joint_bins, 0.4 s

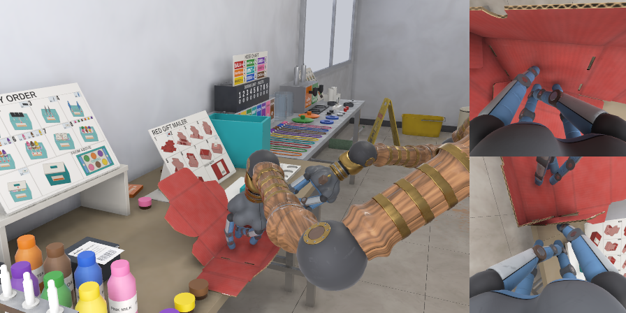R joints 78 47 -114 128 17 -55 106, 645 -129 833, 70 35 -62, 60 -77 24, 0, tips 0 27 160, 35 6 190, -1 36 190, -32 4 190. L joints 42 56 -91 102 50 -73 15, 715 49 789, 29 -27 -92, -66 63 -40, 0, tips 0 -29 159, 32 -6 190, -1 -37 190, -33 -4 189. Torso joints 302. Base. Camera 265 1083 1377, 40 -87 -29, -91 -42 0

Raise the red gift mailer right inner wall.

131 155 120 151 138 102 119 0 128 128 128 126 129 128 128 128 128 128 128 128 128 129 130 129 129 125 130 0 128 128 128 128 129 128 128 128 128 129 128 129 128 128 128 128
